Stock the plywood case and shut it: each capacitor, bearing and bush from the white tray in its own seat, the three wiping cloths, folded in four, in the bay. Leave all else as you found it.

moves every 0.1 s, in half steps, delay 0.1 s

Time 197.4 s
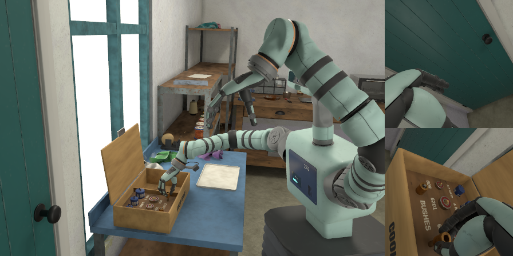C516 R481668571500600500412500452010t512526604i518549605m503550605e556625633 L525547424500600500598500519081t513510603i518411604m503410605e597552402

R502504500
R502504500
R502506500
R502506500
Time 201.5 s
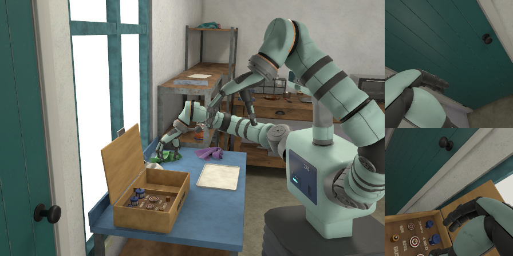C516 R482616556499600500408499462040t512513605i518566606m504566605e541598624 L525547424500600500598500519081t513510603i518411604m503410605e597552402

R505446483t500494500i500506500m500506500
R504460489500502500500m500504500
R503480495
R502492500
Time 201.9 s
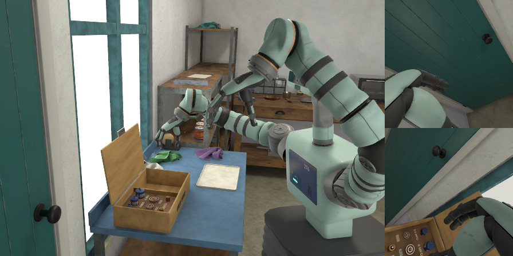C516 R483606553500600500407500464051t512508605i518571606m504571605e538594620 L525547424500600500598500519081t513510603i518411604m503410605e597552402

hold
hold
R502500500
R500510500e496508499 L500508500e492512500
R500526500e496514503 L498526498e487530496
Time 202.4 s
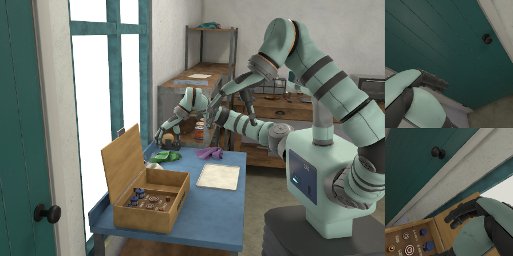C516 R483607553499600500407499464052t512507605i518572606m503572605e538594620 L525547424500600500598500519081t513510603i518411604m503410605e597553402

R498542500500500498500e497524505 L496542499500500498500e483546495
R498550500e495532507 L496552499e484554491
R500550500e495534507 L498552498e488554490
R502542500e493536505 L504542501e489550494
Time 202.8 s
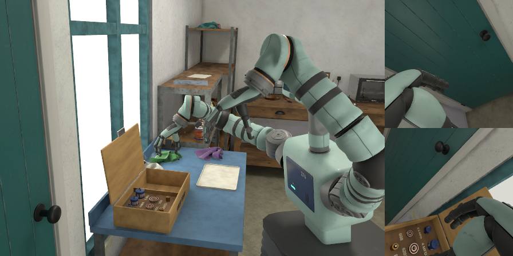C516 R482617553501600500407501464052t512507605i518572606m503572605e538600622 L524558424501600500598499519081t513510603i518411604m503410605e594564399

R504538501e491538504 L509536502e487548496
R506536501e491538504 L508534500e485548497
R506532501e490536502 L506532501e485546497
R504522501e492532502 L509524502e488540500
